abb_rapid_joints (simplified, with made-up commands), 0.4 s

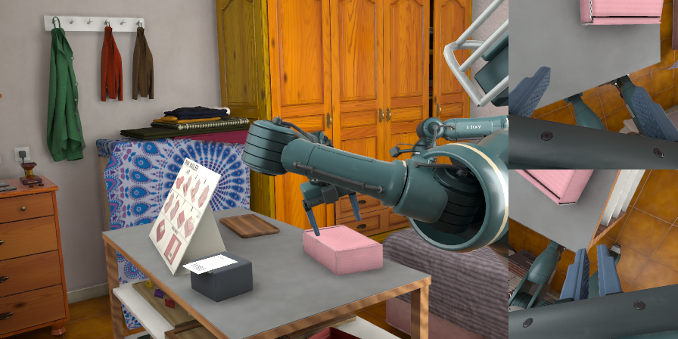R joints 106 55 -99 110 -68 74 23, 429 -167 165, 0 34 -94, 49 -82 -30, 12. L joints 116 46 -111 109 -63 65 26, 431 119 165, 1 -34 -94, -51 -81 29, 94. Torso joints 367. Base. Camera -447 964 503, 81 -56 -16, -58 -82 -5
T_ROB_R: MoveAbsJ [106.2,54.8,-99.3,109.8,-68.0,74.2,23.2], v10, fine, tool0;
T_ROB_R: g_MoveTo 11.5;
T_ROB_L: MoveAbsJ [115.8,45.6,-111.2,109.5,-63.4,64.7,26.1], v10, fine, tool0;
T_ROB_L: g_MoveTo 94.5;
Set_torso [366.5];
Set_base [0.0,0.0,0.0];

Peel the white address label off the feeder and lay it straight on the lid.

Set_base [9.6,52.2,-6.0];
